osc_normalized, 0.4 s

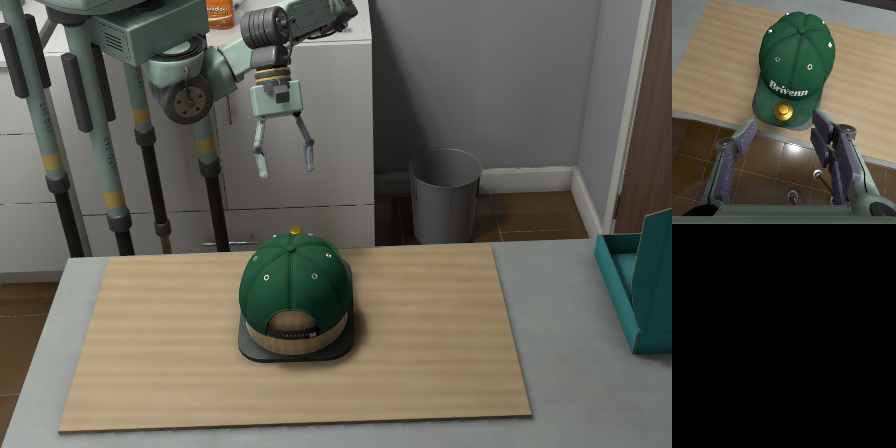R 614 -85 1010, 41 -30 -86, -57 -82 1, 70. Base. Camera 1599 -1024 1898, -54 59 -60, 75 66 -4

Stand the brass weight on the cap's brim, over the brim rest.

done
